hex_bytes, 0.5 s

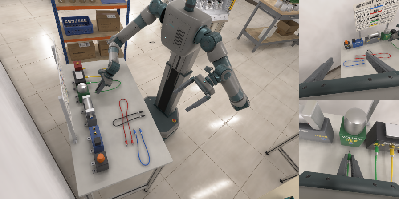R -229 1099 939, -45 87 -19, -38 0 92, 13. L 295 726 618, -73 60 -34, -35 11 93, 128. Base. Camera 1153, 13 76 63, 99 -16 0

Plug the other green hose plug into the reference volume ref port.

92280189F8007DB7FDF30800800800800800800000800800800
